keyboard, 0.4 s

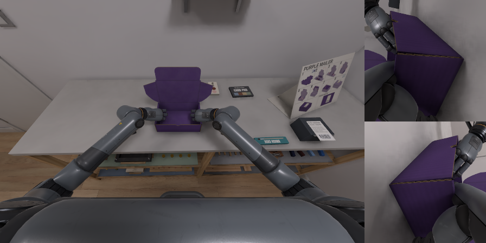R 102 582 444, -1 77 64, -100 -2 1, 29, tips 17 26 123, 26 72 125, 6 71 124, -15 72 120. L -141 582 452, -1 76 65, -100 0 -1, 25, tips 17 -26 123, 25 -67 124, 6 -68 124, -14 -68 120. Base. Head 0 55. Camera 1407, 0 82 58, 100 0 0

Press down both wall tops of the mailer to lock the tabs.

R> r6 x2 thumb 0 1 0 index 0 -3 0 middle 0 -1 0 ring 0 -1 0 L> r7 thumb 0 -1 0 middle 0 0 1 ring 1 -1 1
